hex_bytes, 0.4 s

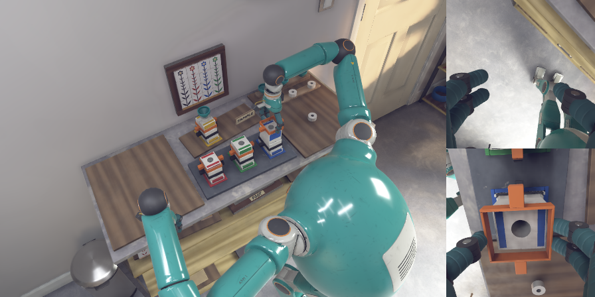R 113 956 910, 0 100 1, -46 0 89, 66, tips 0 -44 145, 12 40 147, -12 40 147. L -231 936 422, 0 100 0, 40 0 92, 70, tips 0 45 145, 12 -43 147, -12 -43 147. Base. Camera 1117, -6 77 64, 100 8 0

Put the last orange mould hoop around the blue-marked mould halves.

7FE81584E7EA7D2800977800800800800800800800800800800800800800800800702800800800800800800800800800800800800
